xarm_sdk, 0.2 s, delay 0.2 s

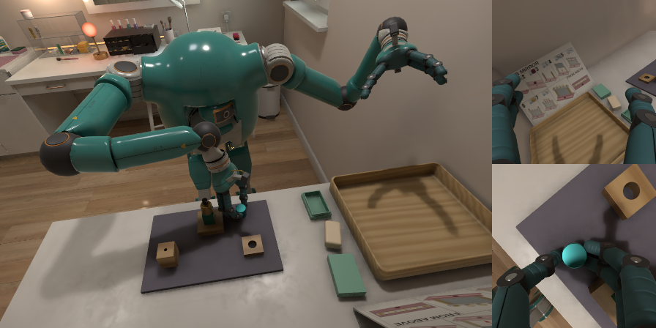R 437 35 36, 24 24 -94, 77 -63 4, 25, tips 0 -22 146, 12 20 147, -12 19 147. L 407 437 334, 88 -41 -22, -47 -79 -40, 126, tips 0 75 145, 12 -74 147, -12 -74 147. Base. Camera 880 5 604, -74 10 -67, 18 98 -6
right.set_servo_cartesian([436.6, 35.2, 36.1, 177.5, -19.7, 51.5])
right.set_gripper_position(166)
right.move_thumb(0.0, -22.3, 146.0)
right.move_index(11.5, 20.2, 146.8)
right.move_middle(-11.5, 18.7, 147.1)
left.set_servo_cartesian([407.3, 437.3, 333.5, -118.9, -62.8, -88.9])
left.set_gripper_position(850)
left.move_thumb(0.0, 75.2, 145.4)
left.move_index(11.5, -74.1, 146.5)
left.move_middle(-11.5, -74.1, 146.5)
base.move(0.0, 0.0, 0.0)

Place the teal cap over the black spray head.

right.set_servo_cartesian([437.9, 27.1, 81.0, 177.3, -18.2, 60.1])
right.set_gripper_position(41)
right.move_thumb(0.0, -4.9, 139.2)
right.move_index(11.5, 7.2, 142.3)
right.move_middle(-11.5, 7.3, 142.3)
left.set_servo_cartesian([407.4, 437.3, 333.5, -118.9, -62.8, -88.9])
base.move(0.0, -0.1, 0.0)
